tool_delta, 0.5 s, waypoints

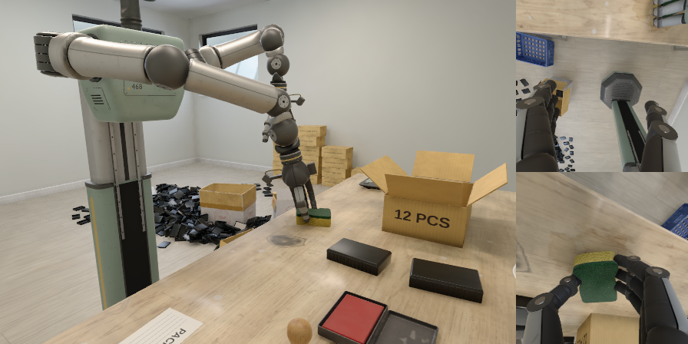R 131 309 867, 27 96 -1, 15 -4 99, 46, tips 0 -37 145, 23 26 147, 0 26 147, -23 25 147. L 67 122 1117, 0 100 0, -59 0 -81, 126, tips 0 76 145, 23 -74 147, 0 -74 147, -23 -74 147. Camera 340, 0 22 98, 100 1 0

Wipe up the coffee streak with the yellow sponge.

R529435495500500501485t500505500i500497499m500497500r500498500 L500499500500500500500
